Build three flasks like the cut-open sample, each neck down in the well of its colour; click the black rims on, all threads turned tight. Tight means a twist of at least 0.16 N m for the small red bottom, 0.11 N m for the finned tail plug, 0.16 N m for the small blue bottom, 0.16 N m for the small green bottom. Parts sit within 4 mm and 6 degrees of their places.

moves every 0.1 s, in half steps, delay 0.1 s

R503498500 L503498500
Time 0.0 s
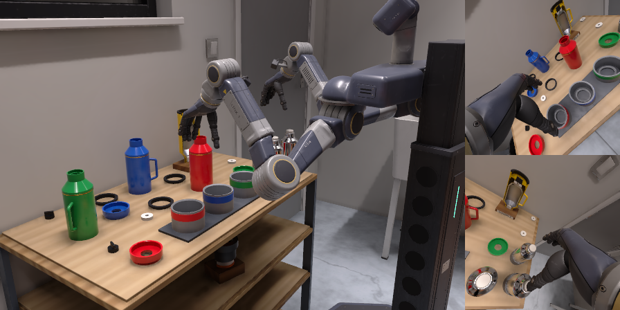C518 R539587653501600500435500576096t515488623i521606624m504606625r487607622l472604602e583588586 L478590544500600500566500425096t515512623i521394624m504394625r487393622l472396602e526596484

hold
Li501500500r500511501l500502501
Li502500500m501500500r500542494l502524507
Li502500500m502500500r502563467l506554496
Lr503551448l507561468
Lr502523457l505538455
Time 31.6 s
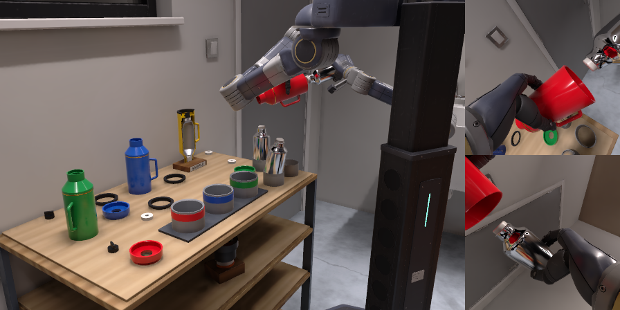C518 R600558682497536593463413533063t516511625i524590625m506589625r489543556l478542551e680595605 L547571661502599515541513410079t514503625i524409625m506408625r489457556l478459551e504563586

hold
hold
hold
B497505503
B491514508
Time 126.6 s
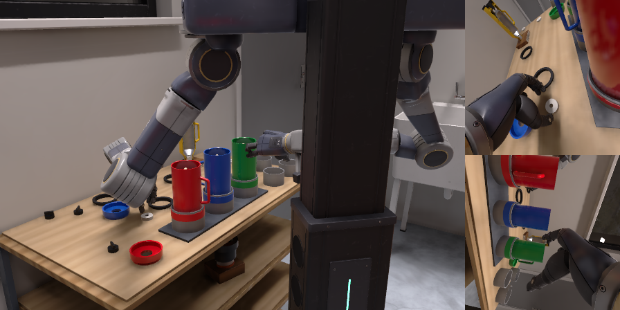C518 R528607559504554584402485514096t515488623i524606624m506607626r490540566l479539559e630588513 L430645553500600500479500402054t515487624i524419625m507418625r490460566l479461560e446586455

R569470524471524506500
R576468524473524508500
R582466526471524509500
R588464528471524509500
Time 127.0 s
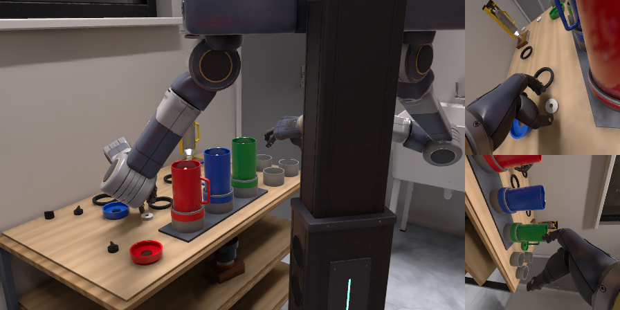C518 R544600564514572568407485535096t515488623i524606624m506607626r490540566l479539559e636584511 L430645553500600500479500402054t515487624i524419625m507418625r490460566l479461560e446586455

R592464526473522510500
R594462523472522512500
R597462522471522514500
R597462519471522514500
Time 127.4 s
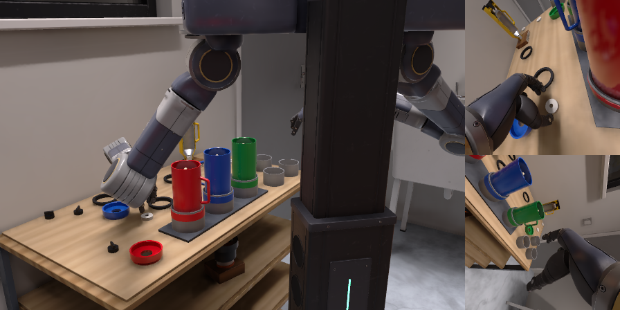C518 R562594569518584551415487551096t515488623i524606624m506607626r490540566l479539559e647576507 L430645553500600500479500402054t515487624i524419625m507418625r490460566l479461560e446586455

R593464517472522515500 L501500498
R588466514472520515500
R582468512471518516500
R576470510471518516500
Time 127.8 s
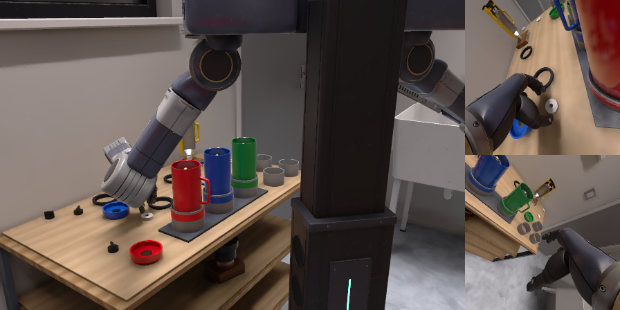C518 R585585573514596526427492568096t515488623i524606624m506607626r490540566l479539559e656567501 L430645553500600500479500402054t515487624i524419625m507418625r490460566l479461560e446586455

R569474507471518516500
R554480504475516514500
R539484501481512513500
R520490499490506507500
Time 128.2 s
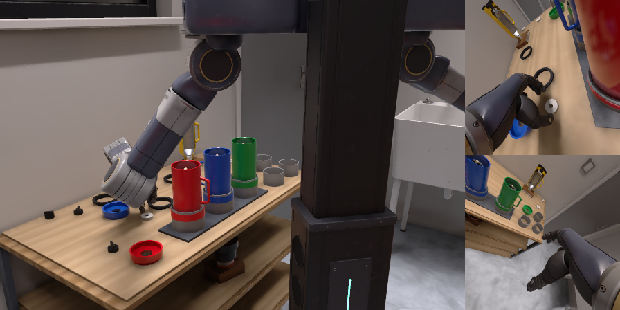C518 R600580574503600505438499578096t515488623i524606624m506607626r490540566l479539559e660562498 L431645553500600500479500402054t515487624i524419625m507418625r490460566l479461560e446586455

R506498499496502502500e504490501
R500500497
hold
hold
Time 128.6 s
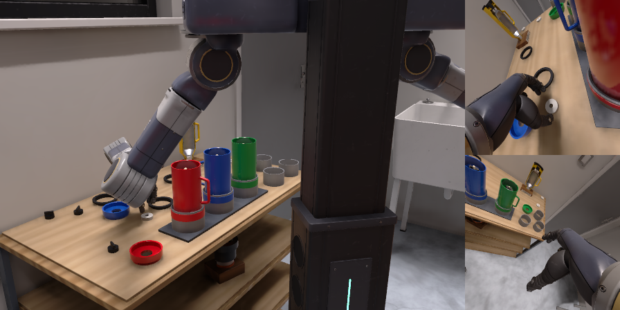C518 R602578575500600499440500580096t515488623i524606624m506607626r490540566l479539559e660560498 L430645553500600500479500402054t515487624i524419625m507418625r490460566l479461560e446586455

hold
R498500499 L500498500
L499498502
hold
R500500497
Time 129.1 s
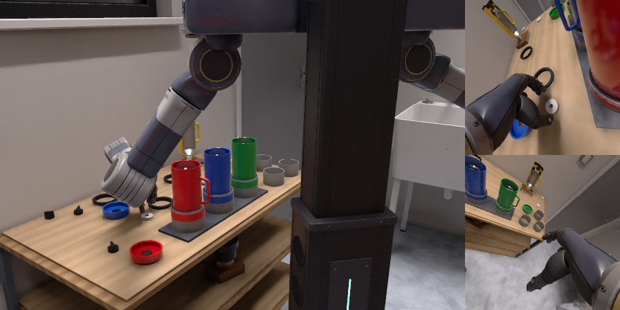C518 R602579574500600499440500580096t515488623i524606624m506607626r490540566l479539559e660560498 L430645554500600500479500402054t515487624i524419625m507418625r490460566l479461560e445586456

hold
hold
L501518496
L501538496
L500540497
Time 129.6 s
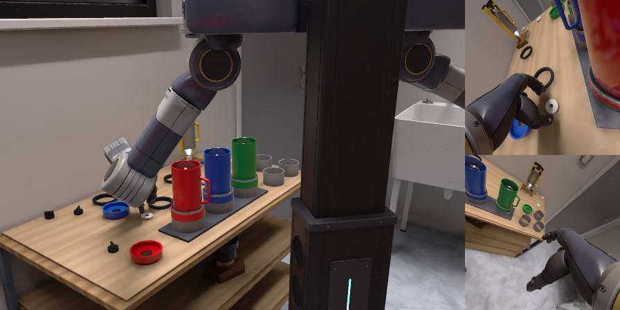C518 R602579574500600499440500580096t515488623i524606624m506607626r490540566l479539559e660560498 L430646554500600500480500402054t515487624i524419625m507418625r490460566l479461560e446586456

L500530497
L500516497
L501504498
hold
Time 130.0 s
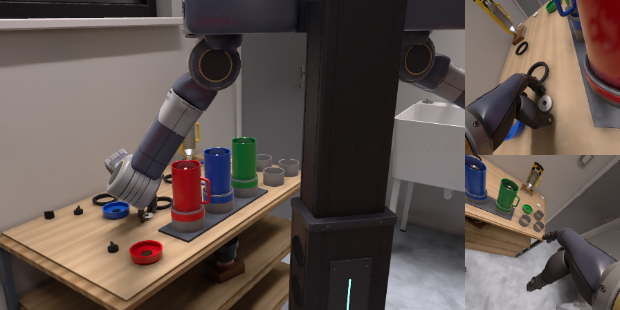C518 R602579574500600499440500580096t515488623i524606624m506607626r490540566l479539559e660560498 L430653553500600500479500402054t515487624i524419625m507418625r490460566l479461560e448588457

hold
Lt500495500i500504500m500504500
Li500505500m500505500
Lt500495500i500505500m500505500
Lt500496500i500505500m500505500
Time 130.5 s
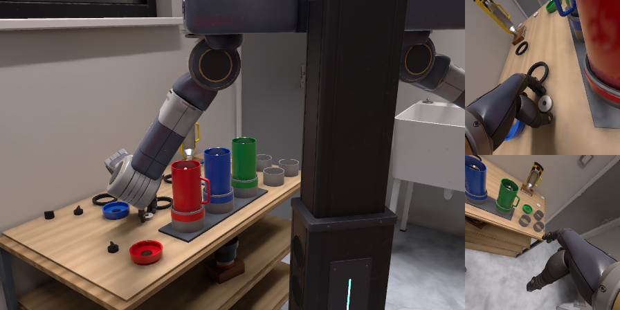C518 R602579574500600499440500580096t515488623i524606624m506607626r490540566l479539559e660560498 L430653553500600500479500402046t515483624i524422625m506422625r490460566l479461560e448588457

Lt500497500i500505500m500505500
Lt500497500i500505500m500505500
Lt500497500i500504500m500505500
Lt500496500i500504500m500505500
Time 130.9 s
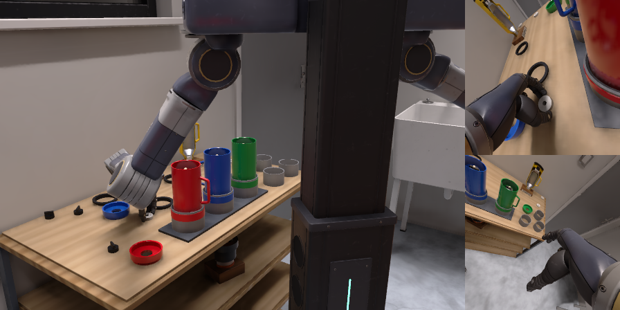C518 R602579574500600499440500580096t515488623i524606624m506607626r490540566l479539559e660560498 L430653553500600500479500402037t515480624i524428625m506428625r490460566l479461560e448588457

Lt499500500i500504500m500502500
Lt500501500i500505500m500499500
Lt500498500i500500499m500501500
Lt501491499i500501500m500504499r500500499l500500499
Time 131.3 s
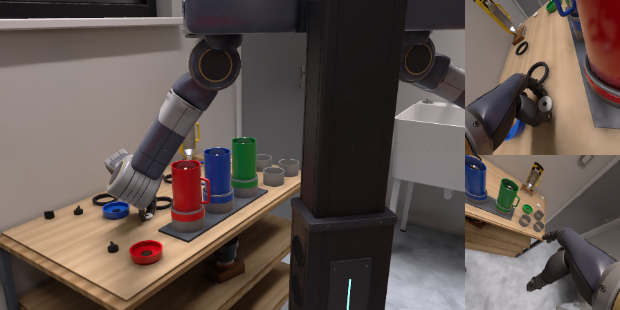C518 R602579574500600499440500580096t515488623i524606624m506607626r490540566l479539559e660560498 L430653553500600500479500402035t515481624i524432625m506430625r490460566l479461560e448588457

Lt501487498i499503499m500506498r500500497l501500497
Lt501490498m500505498
Lt501490498i499505499r500500497l501500497
Lm500506498r500500497l501500497
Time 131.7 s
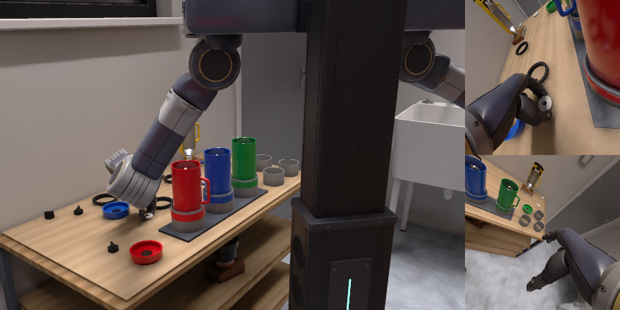C518 R602579574500600499440500580096t515488623i524606624m506607626r490540566l479539559e660560498 L430653553500600500479500402032t515478624i523431625m507430625r490460564l479461558e448588457

hold
Lr500500497l500500498
L501494498t500489498r500500497l500500498
L506468499500502497500l500500498
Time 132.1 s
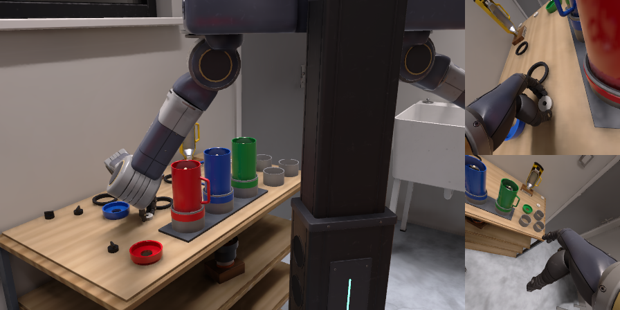C518 R602579574500600499440500580096t515488623i524606624m506607626r490540566l479539559e660560498 L430653553500600500479500402032t515478624i523432625m507430625r490460560l479461554e448588457

L513436499496504495500r500499497l500499498e475480494
L522416501495502497500i500505499e470476494
L529408501497502498500t501488498l500499499e476480493
L534406500t501487497m499507498r500499499l500499499e479482495
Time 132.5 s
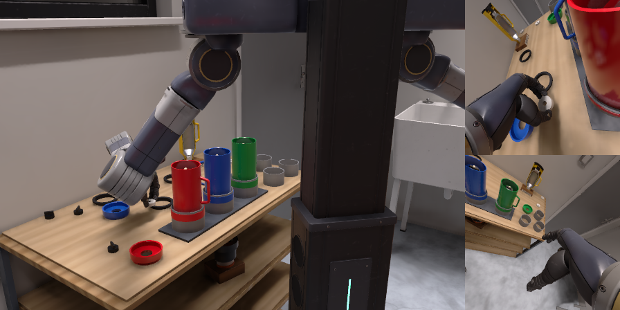C518 R602579574500600499440500580096t515488623i524606624m506607626r490540566l479539559e660560498 L433641554502600498478498402032t515478624i524432625m507430625r490459557l479460552e444585456

L536406501t501486497i499506498e480482498
L536408501r499499499l500499499e479480502
L536408501r499498499e475478507
L539408501502498501500e475478511
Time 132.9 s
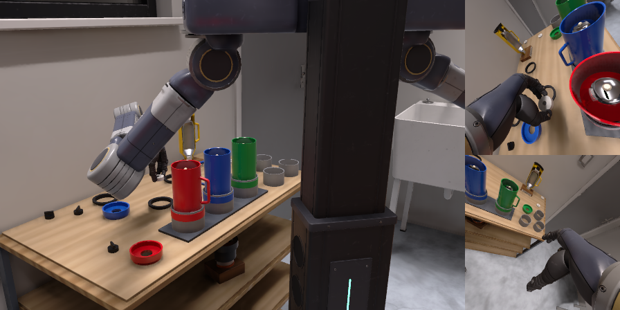C518 R602579574500600499440500580096t515488623i524606624m506607626r490540566l479539559e660560498 L442618554502600497477498403031t515477624i524432625m506431625r490458556l478459551e439581455

L539410501503498502500e475478514
L534422500503498502500e477478518
L527438500503498502500
L514466500
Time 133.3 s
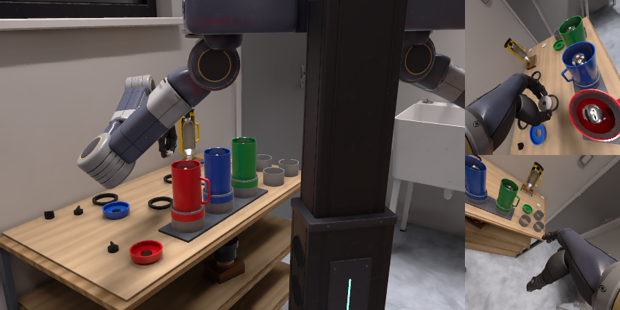C518 R602579574500600499440500580096t515488623i524606624m506607626r490540566l479539559e660560498 L450599555500600500479500402031t515477624i524432625m506431625r490457556l478458551e434576457

L506490499
hold
hold
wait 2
B501498503
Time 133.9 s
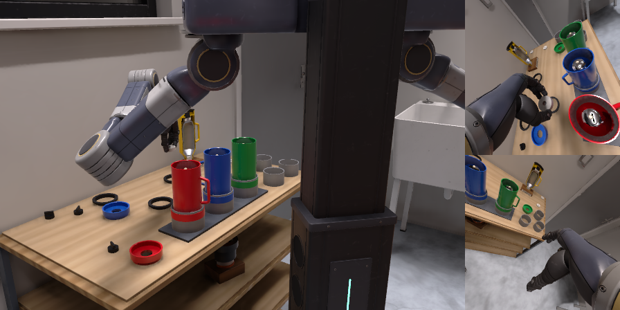C518 R602579574500600499440500580096t515488623i524606624m506607626r490540566l479539559e660560498 L451597555500600500479500402031t515477624i524432625m506431625r490457556l478458551e433575459

B503492510
B507483522
B512474533
B516467543
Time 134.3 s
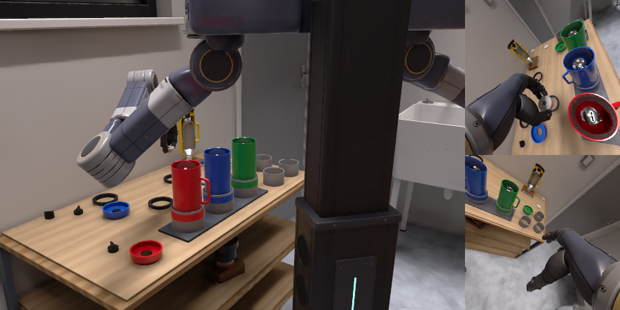C518 R600578578500600500437500578096t515488623i524606624m506607626r490540566l479539559e662560504 L450597553501600500483500402031t515477624i524432625m506431625r490457556l478458551e436575457

B519460552
B522454560
B525449567
B527446572
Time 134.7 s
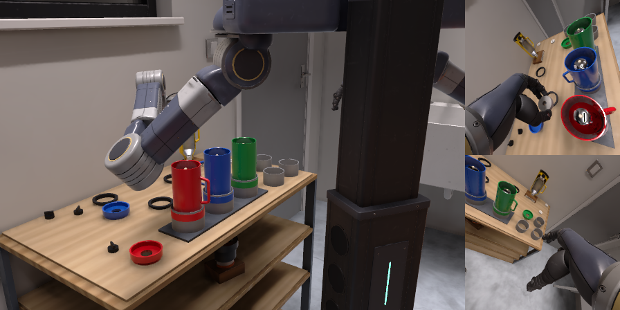C518 R597579597500600499426500567096t515488623i524606624m506607626r490540566l479539559e669560533 L453597549500600500498500400031t515477624i524432625m506431625r490457556l478458551e453575452

B529444575
B530444576
B529444575
B528445573
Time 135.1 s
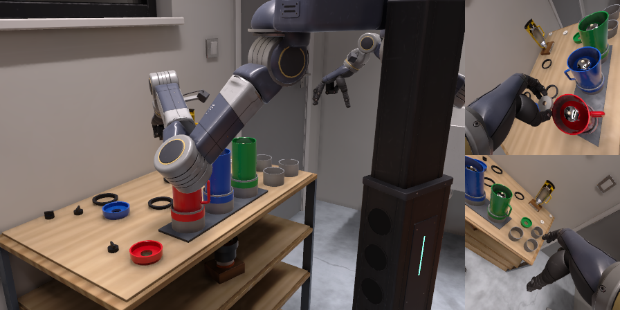C518 R585579623500600499413500548096t515488623i524606624m506607626r490540566l479539559e670560578 L456597543500600500521500402031t515477624i524432625m506431625r490457556l478458551e478575448

B526447570
B524452565
B521457557
B518463548
